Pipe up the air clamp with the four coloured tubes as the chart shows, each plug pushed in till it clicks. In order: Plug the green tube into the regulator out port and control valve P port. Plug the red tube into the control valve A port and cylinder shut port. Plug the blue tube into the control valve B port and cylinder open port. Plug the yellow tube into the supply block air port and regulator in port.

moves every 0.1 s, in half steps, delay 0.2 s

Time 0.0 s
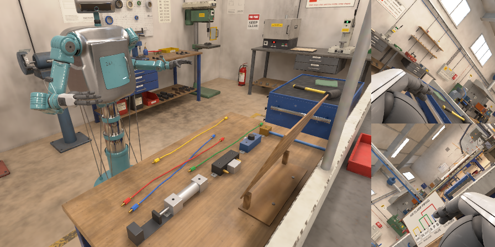C526 R403570467585503553553493415096t515488623i521606624m504606625e324599524 L495583682568503427427513433096t515512623i521394624m504394625e374581705

hold
Lm500502500
Li498500500m500519499
Li496500500m500544485
Li495500500m501556462
Li496500500m502543456
Lm502520467
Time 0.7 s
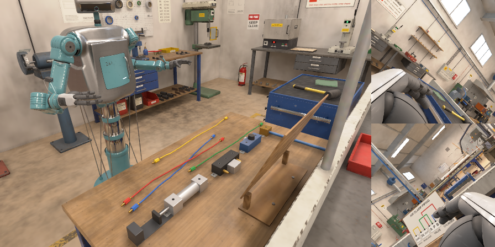C526 R403570467585503553553493415096t515488623i521606624m504606625e324599524 L495583682568503427427513433087t515512623i519395624m504425619e374581705

hold
Lm501502493
Lm500500495
Rm500498500
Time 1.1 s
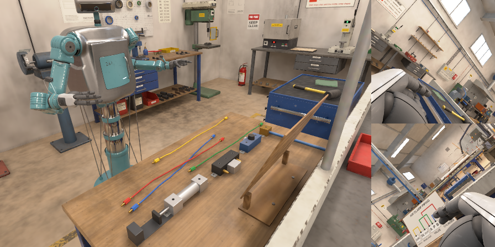C526 R403570467585503553553493415096t515488623i521606624m504606625e324599524 L495583682568503427427513433072t515512623i516395624m506456579e374581705

Ri498500500m500481499
Ri496500500m500456485
Ri495500500m501444462
Ri496500500m502457456
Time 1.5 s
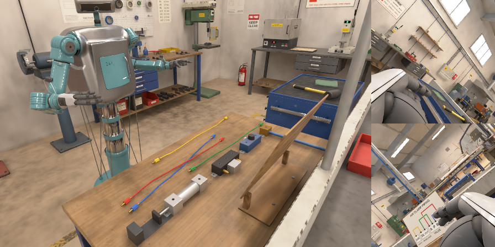C526 R403570467585503553553493415096t515488623i520606624m504596625e324599524 L495583682568503427427513433072t515512623i516395624m506456574e374581705

Rm502480467
hold
Rm501498493
Rm500500495
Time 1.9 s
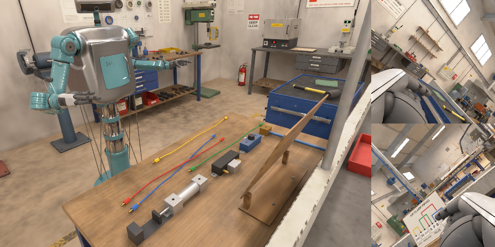C526 R403570467585503553553493415072t515488623i516605624m506544580e324599524 L495583682568503427427513433072t515512623i516395624m506456574e374581705

Rm500500496 B502502499
B509506496
B518511493
B528516489
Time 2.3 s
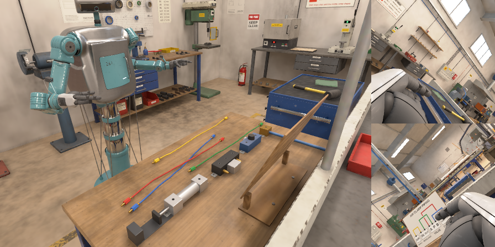C526 R403570467585503553553493415072t515488623i516605624m506544575e324599524 L495583682568503427427513433072t515512623i516395624m506456574e374581705

B536521486
B542526483
B548529481
B552531480
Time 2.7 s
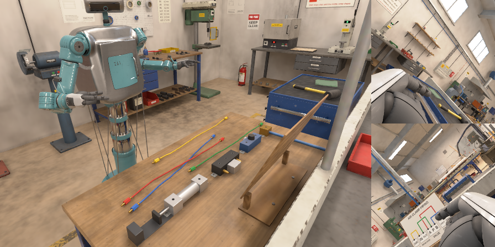C526 R413570465587503549550493413072t515488623i516605624m506544574e335599525 L513583677565503424425513436072t515512623i516395624m506456574e390581704

B555533479
B557534477
B557534477
B555533478
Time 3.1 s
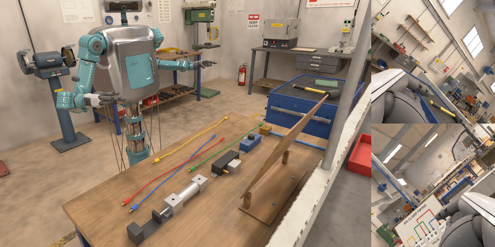C526 R431570462590503544544493410072t515488623i516605624m506544574e356599527 L545583667560503420421513441072t515512623i516395624m506456574e422581702

B552531480
B547528481
B541525483
B534521486
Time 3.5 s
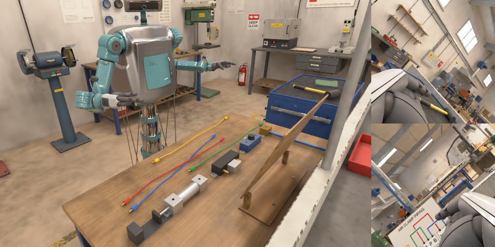C526 R449570457593503538538493408072t515488623i516605624m506544574e379599527 L577583654555503416417513446072t515512623i516395624m506456574e457581698

B527516490
B518511493
B509505496
hold
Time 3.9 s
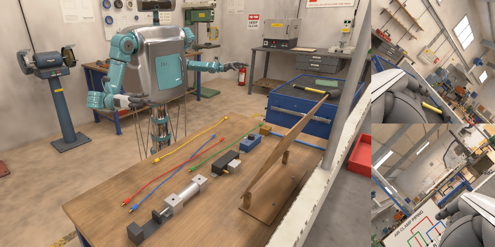C526 R460570454594503534534493406072t515488623i516605624m506544574e394599526 L595583646551503414415513449072t515512623i516395624m506456574e479581694

hold
hold
hold
hold
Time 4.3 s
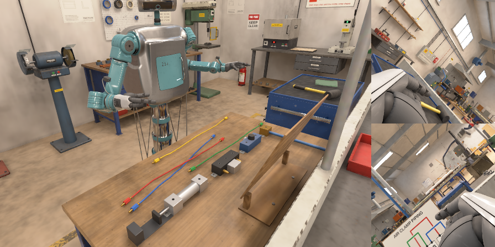C526 R460570454594503534534493406072t515488623i516605624m506544574e396599526 L596583645551503414415513450072t515512623i516395624m506456574e482581693

hold
R500502500i500497501 Li500503501
R502514496499502508500t500506501i500489501 L500502496502500500500t500494501i500511501
R507530491500504516500t500511501i500484501 L503504492504500500500t500489501i500516501
R509550487501506526500t500512501i500486500 L504506484506502499500t500488501i500514500
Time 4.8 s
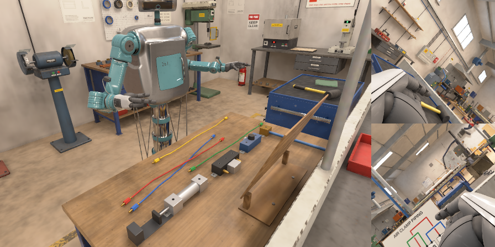C526 R460570454594503534534493406072t515488623i516605624m506544574e396599526 L596583645551503414415513450072t515512623i516395624m506456574e482581693

R516568484500506534500t500513500i500488500 L507508475510504497500t500487500i500512500
R528588485501506544500t500513500i500487500 L511514459518504498500t500487500i500513500
R540598488504504553500t500513500i500487500 L515524439528506499500t500487500i500513500
R547598497504500555500t500513500i500488500 L518530424536508498500t500487500i500512500
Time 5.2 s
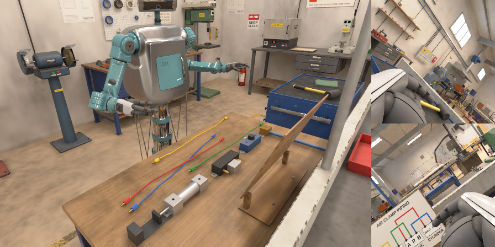C526 R463580451593519531531499405050t515501624i516587625m506544574e393598525 L597585642550507414414516451050t515499624i516413625m506456574e484582692

R550590505502496555500t500511500i500495500 L521534416541510496500t500489500i500505500
R553580514502492555500t500510500i500496500 L522536410545512495500t500490500i500504500
R554568520500490554500t500498500i500499500 L522540408549512495500t500502500i500501500
R551552528496486554500t501510498i501485497m500500499e537488456 L522542406553512496500t501490498i501515497m500500498
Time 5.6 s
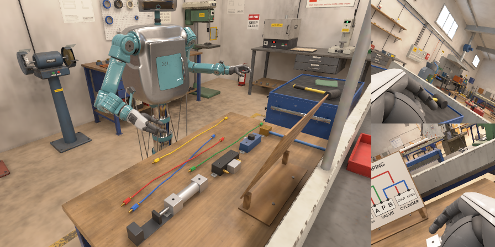C526 R471602450579552532529513405028t515516624i516573625m506544574e392595519 L600591627546527415412529462028t515484624i516427625m506456574e493586690

R549540532494484552500t500501500i499499500m500500501 L522544408553512496500t500499500i499501500m500501500
R545526531490482551500t500504500i499500500m500500501 L522546412553512496500t500496500i499500500m500500501e597496482
R541518531487482549500t500509499i500494499m500500499 L519546416553514496500t500491499i500506499m500500501e599490477
R537510530485480545500t502526492i504475491m500500497 L517544419553514496500t502474492i504526491m500500497e598488469
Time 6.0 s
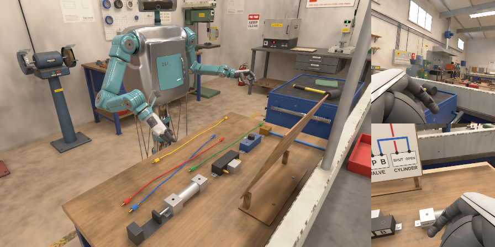C526 R481615456550578537531524408016t516523624i516565624m506544574e399592510 L604601607541554427411543483016t516477624i516435624m506456573e509589686

R535506530483478544500t500503500i500498500m500500499 L516546423553514496500t500497500i500502500m500500499
R531504526479478542500t499493502i498511503m500500501 L516546431555512496500t499507502i498489503m500500501
R528506521476478540500i497518505 L513546435555512496500i497482505m500500502
R524510517474476539500 L511546439553514496500
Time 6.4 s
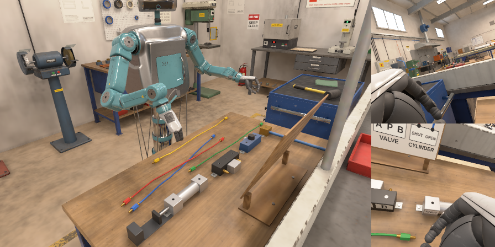C526 R488618462515593532535526410000t517538620i518552620m506544572e410588502 L608612591537577449413548509000t517462620i518448620m506457572e529588679

R523514513472476539500 L508548443553514496500
R525522509470476537500 L508550449553514496500
R524532503466476534500 L507548453553514496500
R524542499464474532500 L506548460553512496500
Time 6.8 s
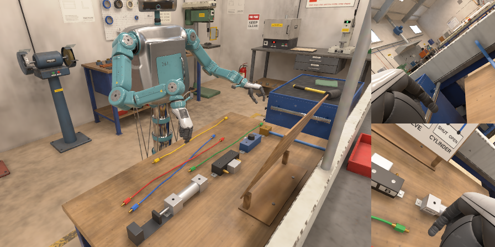C526 R492621465482597514544520412017t515524625i515570625m506544574e421585498 L611623579538590480417543535017t515476625i515430625m506457574e542588665

R525550497462474530500 L504550464551512496500
R525560495461476528500 L501550470551512496500
R525566493461476526500 L501548474549512495500
R523564490463478522500 L500542482545512497500
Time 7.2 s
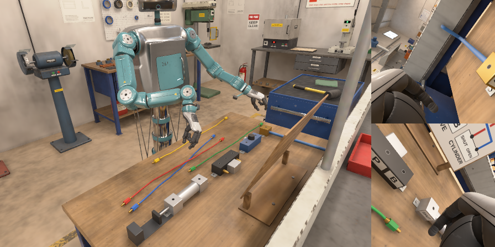C526 R496629464459590484555510417018t515524625i515570625m506544574e430585500 L612634572541591512422528557018t515476625i515430625m506457574e547589648

R521556492468480517500 L499536488537510496500
R517542494477486512500 L499528494527506497500
R513530495483490508500 L498520496520504498500
R506516497490494503500 L500510498
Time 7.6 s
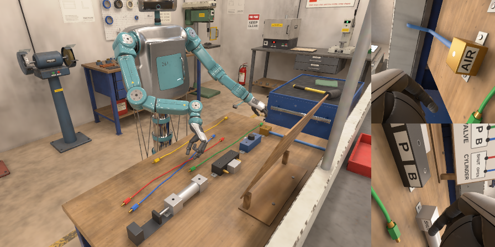C526 R501641460450573455567500426018t515524625i515570625m506544574e438588505 L613642568546581536428509569018t515476625i515430625m506457574e548589635

hold
hold
hold
R500510502502500500500t500503500i500497500 L500512502t500497500i500503500
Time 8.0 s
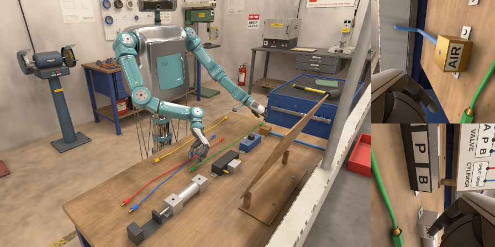C526 R503645459449567446570496429018t515524625i515570625m506544574e441588508 L613645568547577543430504571018t515476625i515430625m506457574e548589631

R498522502t500504500i500498500 L498524502t500495499
R498540502t501509498i501493498m500500498 L496542502t501490498i501508498m500500498
R498550502t500502500i500499500m500500501 L498552502t500498500i500502500m500499500
R500544502t501507499i501494499m500500499 L498546502t501494499i501506499m500500499
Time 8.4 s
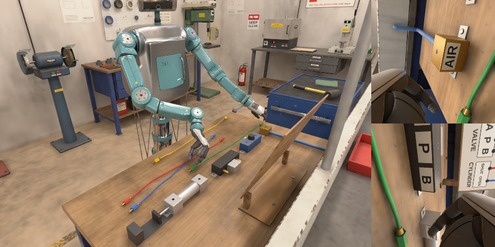C526 R502647460449568447570497429015t515526625i515569625m506544574e441589508 L613647568547577543430504571015t515474624i515432625m506457574e547589630

R500530502t500497501i500502501m500500501 L500532502t499504501i499498501m500500501
R500520500t500502500i500498500 L500518500500502500500
R500512500t499496501i499502501 L500512500
R500506500 Lt501503501
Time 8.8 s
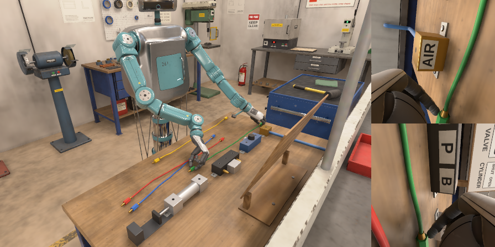C526 R502656460449568447570497429007t516531624i516564625m506543573e445590512 L612656569547577543429504571007t516469624i516437625m506456573e544590627

Rt501496500 Lt502503501
Lt503503501
Rt502503500i500496500 Lt503499501i501503500
Ri501494500 Lt502496500i500505500
Ri501494500
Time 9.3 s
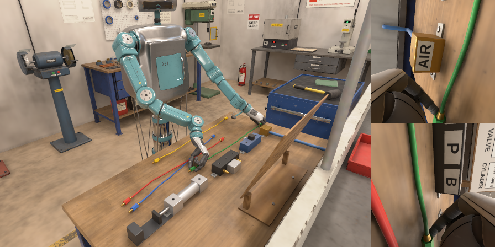C526 R502657460449568446571497429011t513529624i515567626m507543574e446590513 L612657568548577542430504571010t513471624i515434625m506457574e544590626

Rt502505500i501493500 Lt502495500i500506500
Rt501505500i500493500 Lt502495500i501506500
Rt501501500i500496499 Lt502499500i500502499
Rt502507498i502491497m500500499 Lt502493498i501508497m500500499
